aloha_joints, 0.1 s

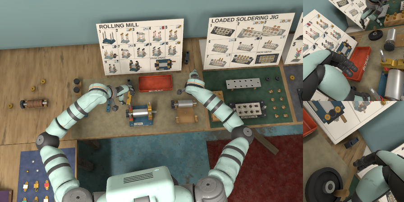R joints 58 53 -48 88 62 -89 73, 620 -293 72, -2 -21 -98, 99 -11 0, 81, tips 13 -10 103, 18 88 105, 3 89 105. L joints 67 45 -44 99 99 -79 44, 524 45 171, -19 -21 -96, -73 68 0, 45, tips 13 -11 105, 18 -68 106, 4 -67 105. Torso joints 228. Base. Camera 99 -22 1364, 32 -3 -95, -8 -100 1
[1.165, 0.778, -0.761, 1.721, 1.730, -1.381, 0.766, 0.55, 0.013, -0.011, 0.105, 0.018, -0.068, 0.106, 0.004, -0.067, 0.105, 1.017, 0.924, -0.834, 1.537, 1.074, -1.552, 1.277, 1.00, 0.013, -0.010, 0.103, 0.018, 0.088, 0.105, 0.003, 0.089, 0.105, 0.228, 0.000, 0.000, 0.000]

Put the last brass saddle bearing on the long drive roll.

[1.191, 0.740, -0.754, 1.621, 1.832, -1.423, 0.544, 0.55, 0.012, -0.011, 0.104, 0.018, -0.068, 0.106, 0.004, -0.067, 0.106, 1.017, 0.924, -0.834, 1.537, 1.075, -1.552, 1.277, 1.00, 0.013, -0.011, 0.103, 0.018, 0.089, 0.104, 0.004, 0.089, 0.105, 0.228, 0.000, 0.000, 0.000]
